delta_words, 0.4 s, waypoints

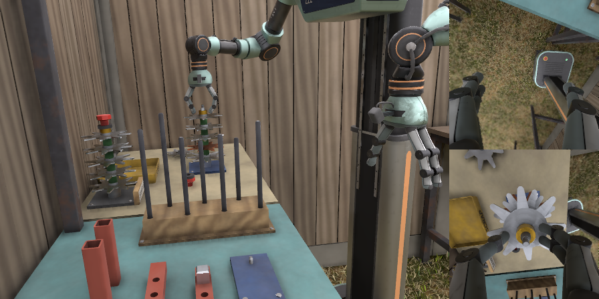R -95 186 1323, 0 100 0, 100 0 1, 47, tips 0 -33 145, 12 32 146, -12 32 146. L 337 234 667, 0 100 0, -36 0 93, 126, tips 0 75 145, 12 -74 147, -12 -74 147. Base. Camera 422, -1 25 97, 100 5 0

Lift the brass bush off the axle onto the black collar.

R right 0 tipaway 0 close 23t500512500i500487500m500487500 L right 0 B500499500
